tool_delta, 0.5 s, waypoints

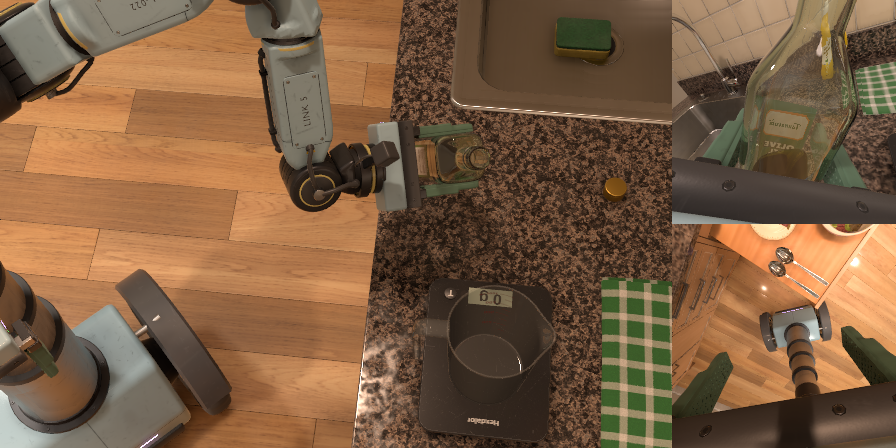R -363 892 273, 0 100 0, -79 0 -62, 110. L 114 1141 671, 96 19 23, 9 53 -84, 62. Camera 1314, -4 89 45, 100 5 0

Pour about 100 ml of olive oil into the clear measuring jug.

R500501500 L524533505483500541490
